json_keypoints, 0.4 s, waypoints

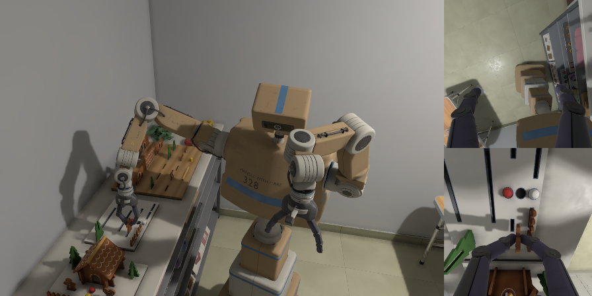R 334 -504 80, 10 6 -99, -30 95 3, 1, tips 0 -10 145, 0 8 146. L 399 187 400, 0 0 -100, 0 -100 0, 126, tips 0 75 146, 0 -74 147. Base. Camera 1103 314 1094, -76 -39 -51, -47 88 3
{"right": {"points": [321.5, -511.6, 199.2, 337.1, -514.1, 79.8, 330.7, -493.7, 80.4], "thumb": [0.0, -9.5, 145.4], "index": [0.0, 8.5, 146.0]}, "left": {"points": [399.4, 186.7, 520.0, 399.2, 113.9, 399.9, 399.2, 260.0, 400.1], "thumb": [0.0, 74.6, 146.0], "index": [0.0, -74.1, 146.5]}, "base": [0.0, 0.0, 0.000]}

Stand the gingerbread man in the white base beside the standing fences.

{"right": {"points": [319.7, -511.2, 193.0, 336.7, -513.6, 73.8, 330.8, -494.5, 74.3], "thumb": [0.0, 0.2, 141.3], "index": [0.0, -6.0, 138.7]}, "left": {"points": [399.0, 186.6, 520.2, 398.8, 113.8, 400.1, 398.8, 259.9, 400.3]}}
